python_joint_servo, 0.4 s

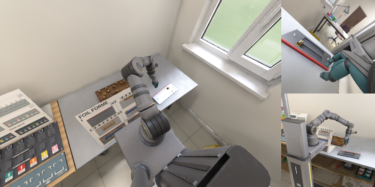R joints 5 65 -46 78 21 84 137, 355 -270 85, 0 0 -100, -99 13 0, 12, tips 13 22 105, 13 57 106, 6 36 61. Torso joints 588. Base. Head -34 58. Camera -3 119 766, 44 -30 -84, -57 -82 0
arm.servo_j([0.080, 1.139, -0.803, 1.357, 0.369, 1.459, 2.390])
arm.gripper.move(0.012)
arm.move_thumb(0.013, 0.022, 0.105)
arm.move_index(0.013, 0.057, 0.106)
arm.move_middle(0.006, 0.036, 0.061)
torso.move(0.588)
base.move(0.000, 0.000, 0.000)
head.move(-0.602, 1.005)

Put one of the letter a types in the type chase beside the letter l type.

arm.servo_j([-0.070, 1.132, -0.728, 1.314, 0.612, 1.614, 2.879])
arm.move_middle(0.005, 0.036, 0.062)
